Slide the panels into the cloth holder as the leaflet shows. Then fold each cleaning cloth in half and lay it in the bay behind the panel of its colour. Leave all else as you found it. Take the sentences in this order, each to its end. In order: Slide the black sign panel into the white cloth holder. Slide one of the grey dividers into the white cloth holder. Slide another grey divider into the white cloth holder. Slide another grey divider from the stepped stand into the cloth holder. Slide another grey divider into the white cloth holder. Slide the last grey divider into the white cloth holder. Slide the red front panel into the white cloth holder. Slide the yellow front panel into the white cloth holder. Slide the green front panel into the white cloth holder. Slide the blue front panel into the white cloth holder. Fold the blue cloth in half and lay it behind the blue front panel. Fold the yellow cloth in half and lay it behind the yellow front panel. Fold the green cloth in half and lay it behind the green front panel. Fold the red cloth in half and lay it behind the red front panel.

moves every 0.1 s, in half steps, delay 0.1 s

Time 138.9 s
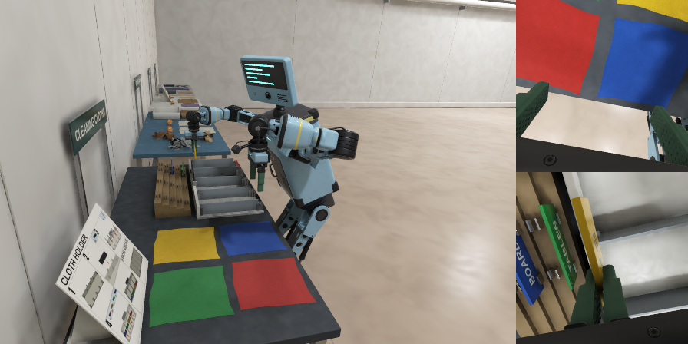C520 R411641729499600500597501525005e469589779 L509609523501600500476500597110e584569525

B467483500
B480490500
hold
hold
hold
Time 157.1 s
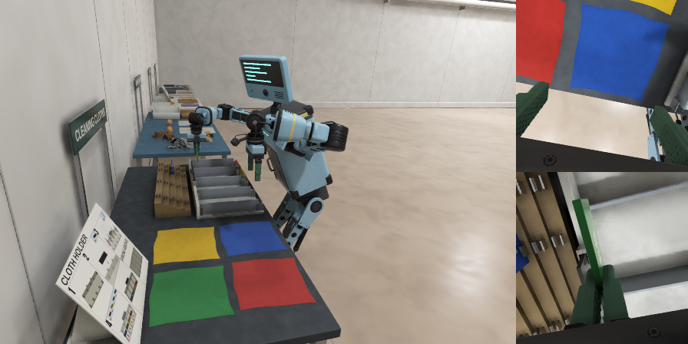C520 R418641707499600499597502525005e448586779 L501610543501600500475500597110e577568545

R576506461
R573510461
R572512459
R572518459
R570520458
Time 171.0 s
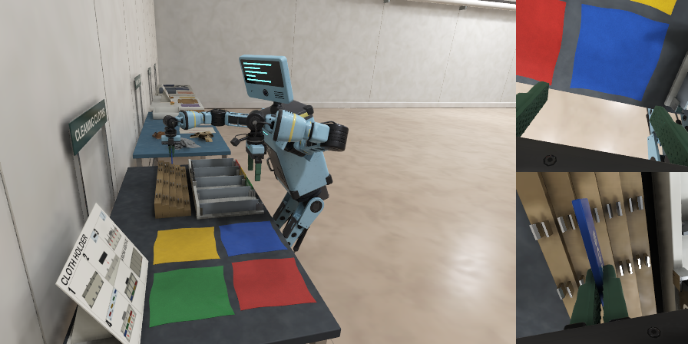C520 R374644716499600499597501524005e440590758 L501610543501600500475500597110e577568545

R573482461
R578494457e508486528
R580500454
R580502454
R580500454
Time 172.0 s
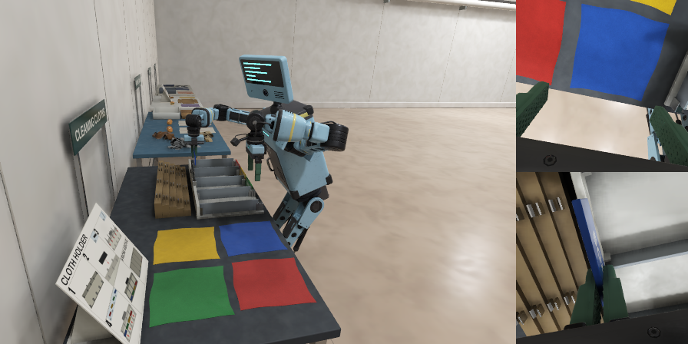C520 R415641692499600499597501525005e442586764 L501610543501600500475500597110e577568545

R578502451e495488474
R575504451
R572506448
R574512447
R571512444
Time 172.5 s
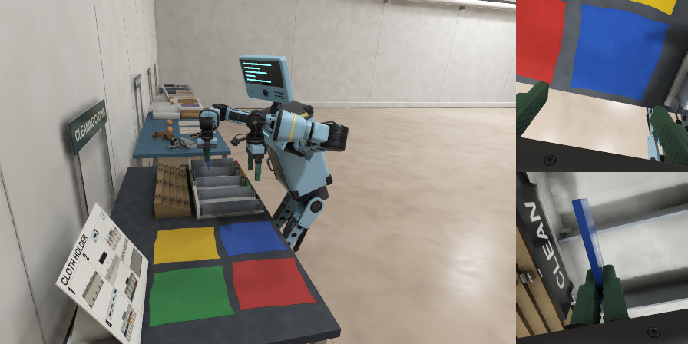C520 R436642678499600499597501524005e440584753 L501610543501600500475500597110e577569545

R567514442
R565516441
R564518439e500500431
R564520439e503504428
R562520438e508504424
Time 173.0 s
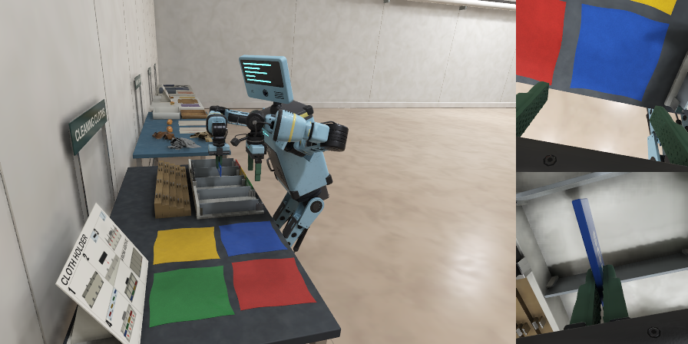C520 R454646661499600499597501525005e439585735 L501610543501600500475500597110e577569545

R562520438
R561520439
R562520438
R562520438
R560520441499500499500
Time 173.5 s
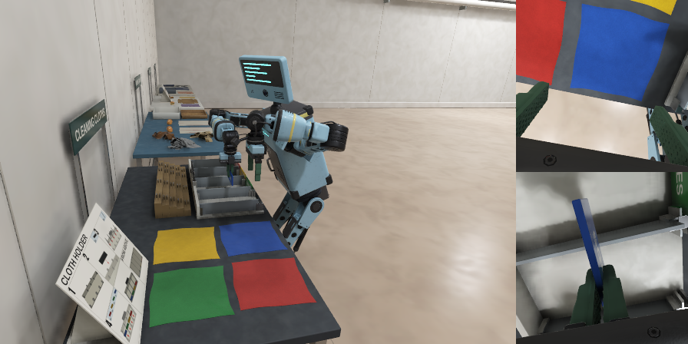C520 R471652644500600500597501525005e444588713 L501610543501600500475500597110e577569545

R555518445
R541512459
R526508475
R512504489
hold
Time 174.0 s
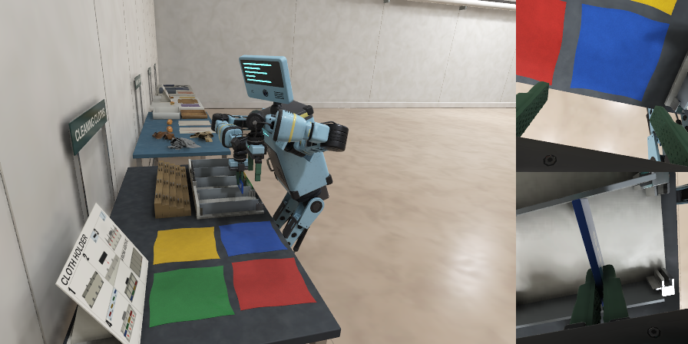C520 R483656633500600499597500525005e449591702 L501610543501600500475500597110e577569545

R500500500
hold
hold
R506502503
R513504505
R522506506
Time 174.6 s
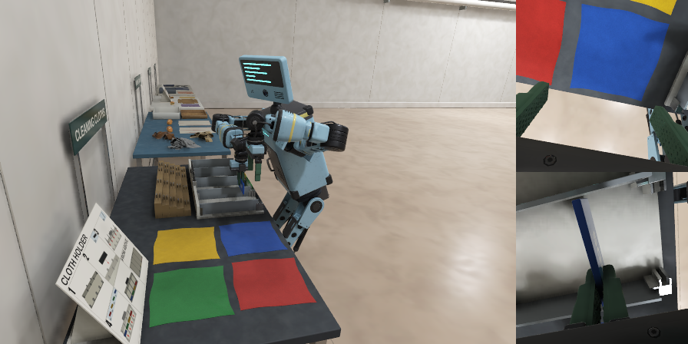C520 R485657633500600499597500524005e449591701 L501610543501600500475500597110e577569545

R532508508
R538510508
R539512510500498500500
R539512510
R541512511
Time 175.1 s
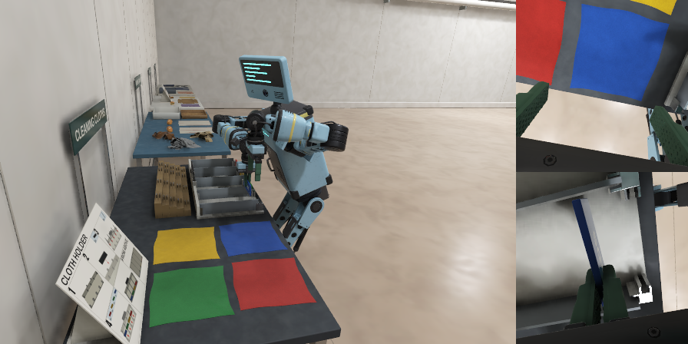C520 R494660635500600499597500525005e451592698 L501610543501600500475500597110e577569545

R541510511
R539512510
R535514508
R531518506e510518485
R518518505e506528492
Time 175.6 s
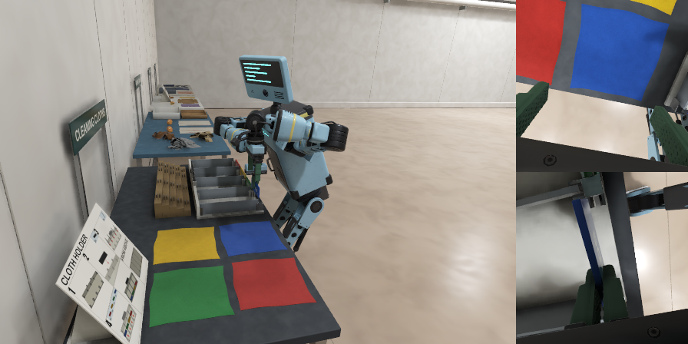C520 R504663637500600499597500525005e453595694 L501610543501600500475500597110e577569545

R506514503e501528499
Re500516500
R500502500
hold
hold
R500502500
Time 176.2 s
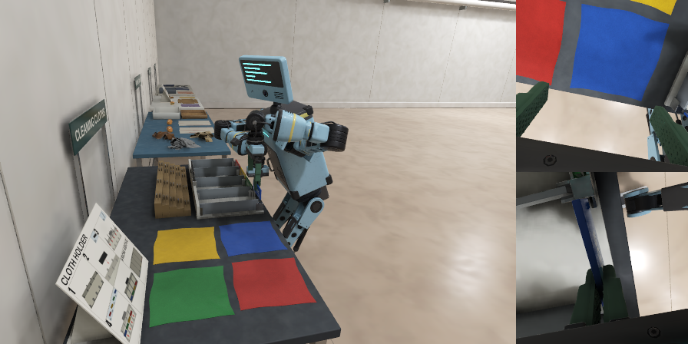C520 R505665638500600499597500525005e453598694 L501610543501600500475500597110e577569545

R499504499501500501500
R500506497
R501506499
R500506500
R500504500500502500500
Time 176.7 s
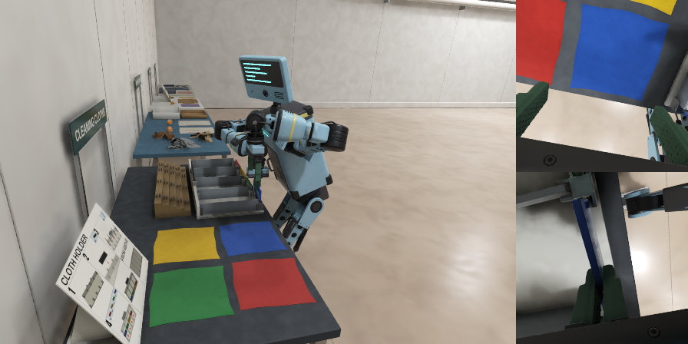C520 R505667638500600500597501525005e454599694 L501610543501600500475500597110e577569545

R500504500
R500502500500500500500
R500502500
R500502500
R500504500
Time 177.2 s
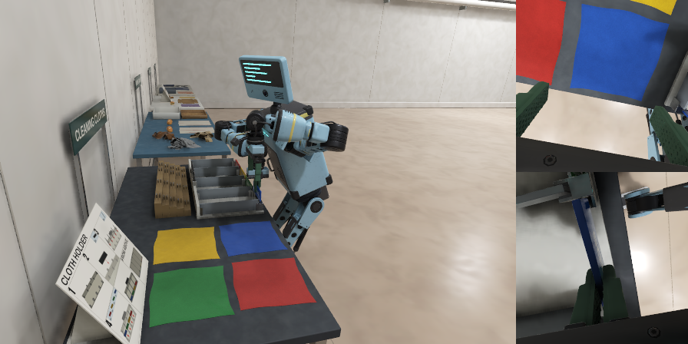C520 R505668638500600500597500525005e454600694 L501610543501600500475500597110e577569545

R500504500
R500504500
R500504500
R500506500
R500506500
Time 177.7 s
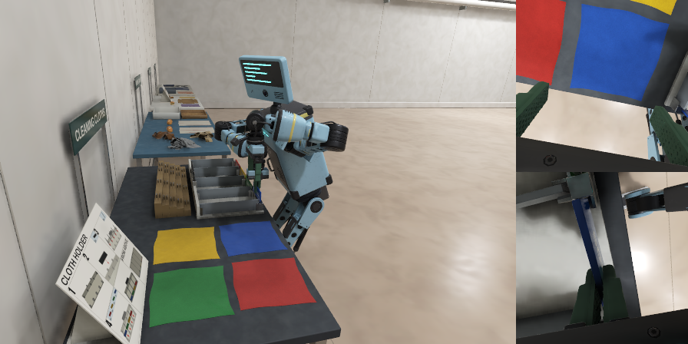C520 R505669638499600500597501525005e454600693 L501610543501600500475500597110e577569545

R500508500
R500510500
R500510500
R500510500
R500510500
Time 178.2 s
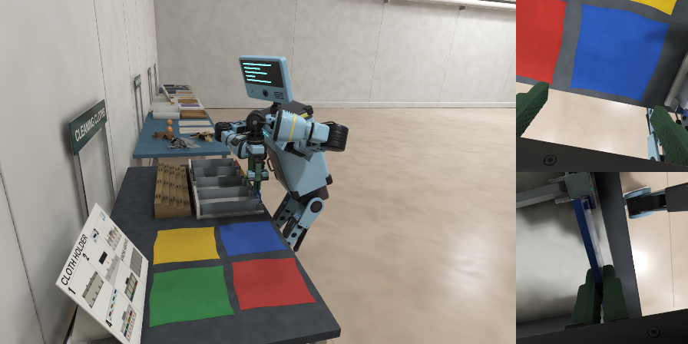C520 R505672638500600500597500525005e454602693 L501610543501600500475500597110e577569545

R500510500
R500510500
R500510500
R500510500
R500512500
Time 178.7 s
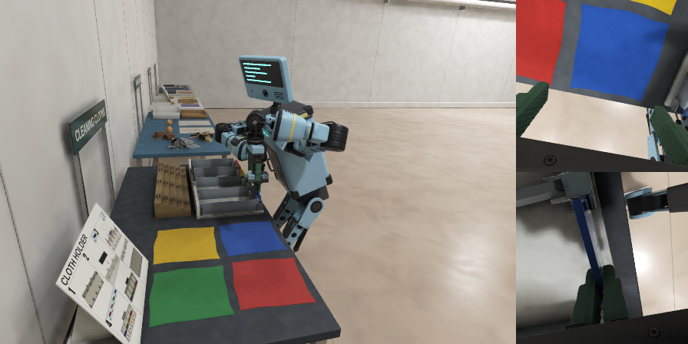C520 R505675638499600500597501525005e454603693 L501610543501600500475500597110e577569545

R500512500
R500510500
R500508500
R500506500
R500504500
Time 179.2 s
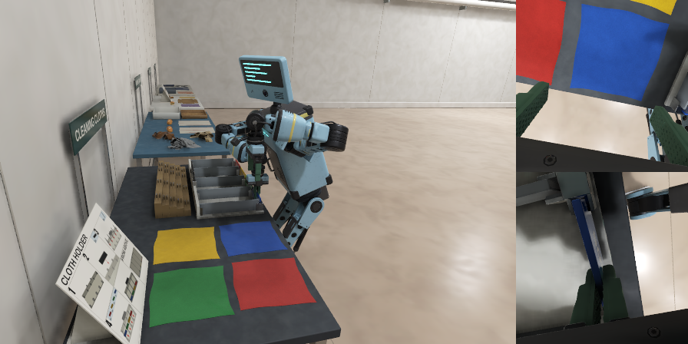C520 R505677638500600500597500525005e455605693 L501610543501600500475500597110e577569545

R500502500
R500502500
R500504500
R500504500
R500500500
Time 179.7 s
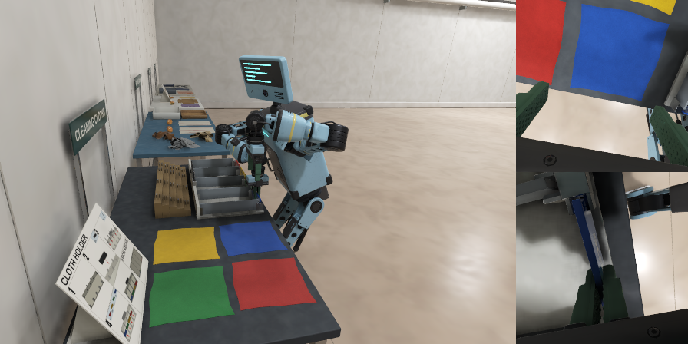C520 R505678637500600500597501525005e455605693 L501610543501600500475500597110e577569545

hold
hold
hold
hold
hold
R500500500500500500513
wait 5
R499488501
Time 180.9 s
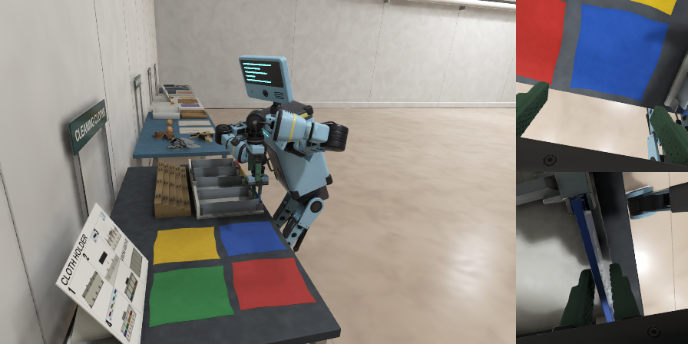C520 R505678637500600499597500525018e455605693 L501610543501600500475500597110e577569545

R499470501
R500446500
R499430501500498500500
R487430504500486500500
R476440509501476499500
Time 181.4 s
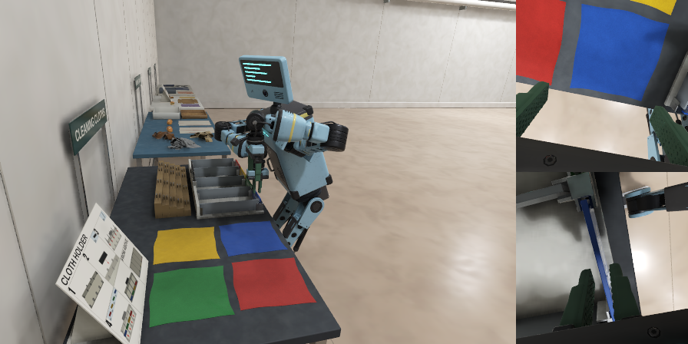C520 R504665638499600499596501526018e453597695 L501610543501600500475500597110e577569545

R469462510501470499500
R467480512500466500500
R466490513500466500500
R466494513501466501500
R467496512501466501500
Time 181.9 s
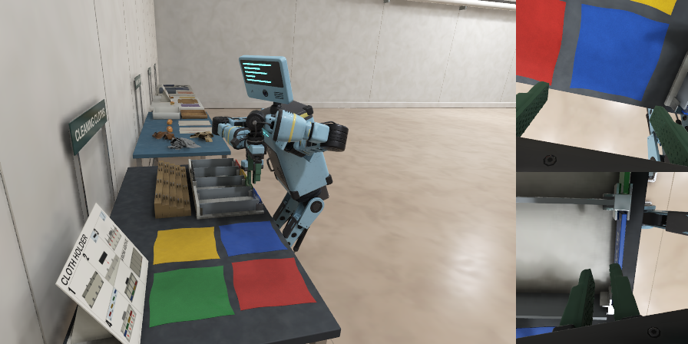C520 R495657641500600500582501557018e448594702 L501610543501600500475500597110e577569545

R467498512500468500500
R466498513501468499500
R466496513501466499500
R464496512500466500500
R466496513500466500500
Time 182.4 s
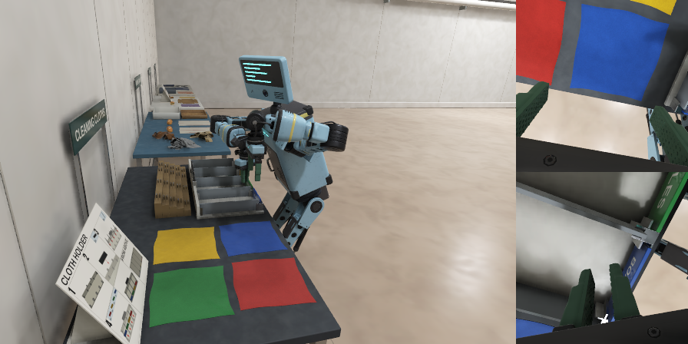C520 R486656645500600500563500578018e445593710 L501610543501600500475500597110e577569545

R466496513500466500500
R466496513500466500500
R467498512500468500500
R467498512500468500500
R466496513500466500500
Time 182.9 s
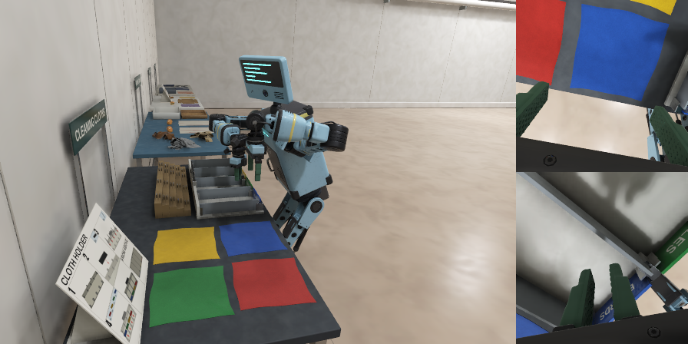C520 R477655648500600500535500594018e442593717 L501610543501600500475500597110e577569545

R466496513500466500500
R464496512500466500500
R467496512500466500500
R467496512500466500500
R467496512500466500500
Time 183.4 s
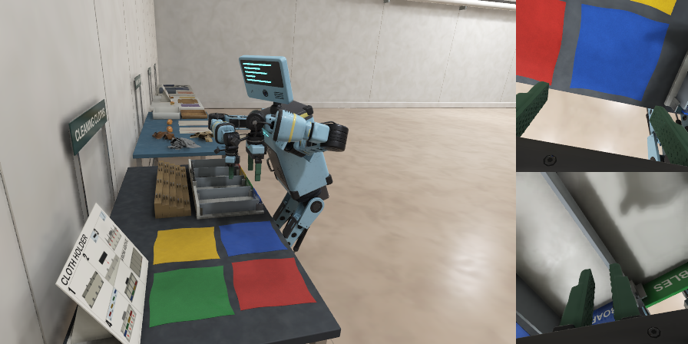C520 R468654652500600500503500600018e440593724 L501610543501600500475500597110e577569545

R467496512500468500500
R470498512500470500500
R477498508500478500500
R486498505500486500500
hold
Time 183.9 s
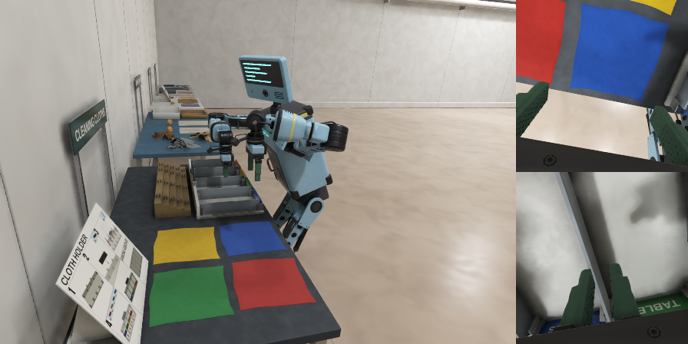C520 R460653655500600500476500597018e439593729 L501610543501600500475500597110e577569545

R497500500
hold
hold
hold
B499502500
B498504500
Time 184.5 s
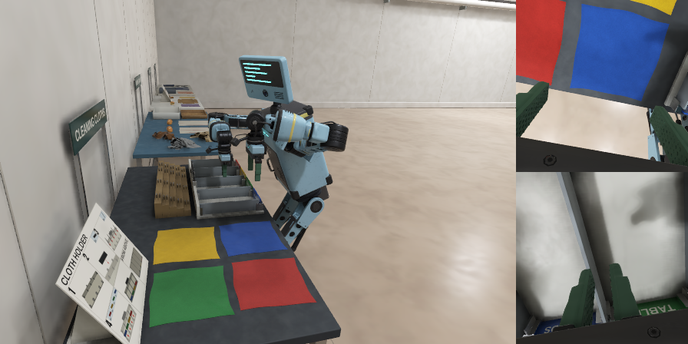C520 R459653655500600500476500597018e440593729 L501610543501600500475500597110e577569545

B497507500
B496511500
B495514500
B494517500
B493520500
